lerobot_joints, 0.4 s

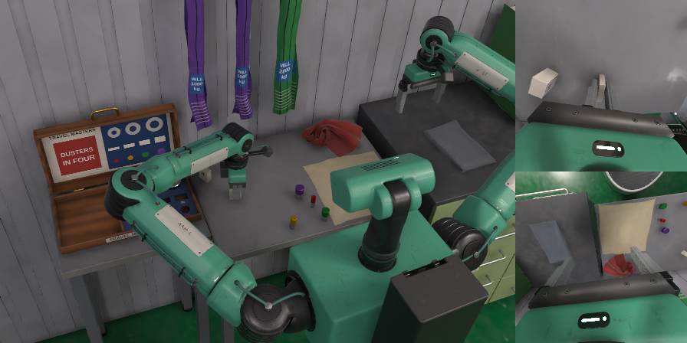R joints 152 60 -115 103 -54 112 -137, 442 -364 320, 0 0 -100, -1 100 0, 110. L joints 109 30 -109 101 105 -78 -41, 572 110 26, -1 0 -100, -95 30 1, 15. Torso joints 456. Base. Camera -528 555 1282, 65 -30 -70, -40 -92 3
{"right_j1.pos": 151.7, "right_j2.pos": 59.6, "right_j3.pos": -115.5, "right_j4.pos": 103.4, "right_j5.pos": -54.4, "right_j6.pos": 111.5, "right_j7.pos": -136.8, "right_grip.pos": 100, "left_j1.pos": 109.3, "left_j2.pos": 30.3, "left_j3.pos": -109.2, "left_j4.pos": 101.2, "left_j5.pos": 105.0, "left_j6.pos": -78.4, "left_j7.pos": -40.9, "left_grip.pos": 13, "t1.pos": 456.0, "forward.pos": 0.0, "left.pos": 0.0, "turn_left.pos": 0.0}

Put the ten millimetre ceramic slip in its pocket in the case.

{"right_j1.pos": 151.7, "right_j2.pos": 59.6, "right_j3.pos": -115.5, "right_j4.pos": 103.4, "right_j5.pos": -54.4, "right_j6.pos": 111.5, "right_j7.pos": -136.8, "right_grip.pos": 100, "left_j1.pos": 109.8, "left_j2.pos": 30.4, "left_j3.pos": -108.7, "left_j4.pos": 101.1, "left_j5.pos": 105.5, "left_j6.pos": -79.1, "left_j7.pos": -41.0, "left_grip.pos": 0, "t1.pos": 456.0, "forward.pos": 0.0, "left.pos": 0.2, "turn_left.pos": 0.0}
